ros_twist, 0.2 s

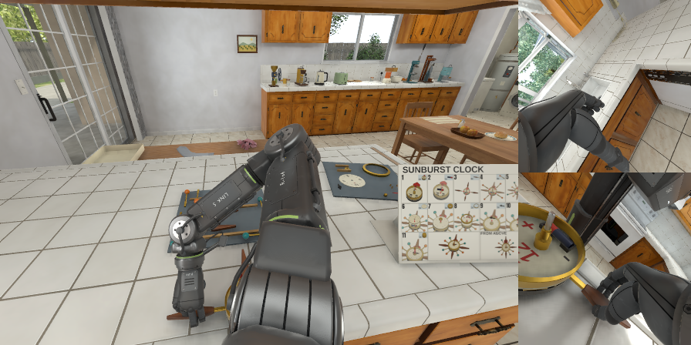R 271 -329 33, 4 1 -100, -38 92 -1, 18, tips 13 23 104, 21 53 106, 6 53 105, -8 34 49, -17 32 46. L 466 360 389, 0 0 -100, -100 0 0, 81, tips 13 10 103, 18 -89 104, 3 -90 105, -11 -90 102, -24 -88 86. Base. Head -77 30. Camera 72 -89 572, 19 -85 -50, -98 -22 0

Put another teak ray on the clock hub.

right_twist: {linear: {x: -0.021, y: -0.005, z: 0.000}, angular: {x: 0.00, y: 0.00, z: 0.00}}
right_gripper: {position: 0.003}
right_thumb: {thumb_x: 0.000, thumb_y: 0.000, thumb_z: 0.000}
right_index: {index_x: 0.000, index_y: 0.000, index_z: 0.000}
right_middle: {middle_x: 0.000, middle_y: 0.000, middle_z: 0.000}
right_ring: {ring_x: 0.000, ring_y: 0.000, ring_z: 0.000}
right_little: {little_x: 0.000, little_y: 0.000, little_z: 0.000}
left_twist: {linear: {x: 0.000, y: 0.000, z: 0.000}, angular: {x: 0.00, y: 0.00, z: 0.00}}
left_gripper: {position: 0.081}
left_thumb: {thumb_x: 0.000, thumb_y: 0.000, thumb_z: 0.000}
left_index: {index_x: 0.000, index_y: 0.000, index_z: 0.000}
left_middle: {middle_x: 0.000, middle_y: 0.000, middle_z: 0.000}
left_ring: {ring_x: 0.000, ring_y: 0.000, ring_z: 0.000}
left_little: {little_x: 0.000, little_y: 0.000, little_z: 0.000}
cmd_vel: {linear: {x: 0.000, y: 0.000}, angular: {z: 0.00}}
head: {pan: 0.00, tilt: 0.00}
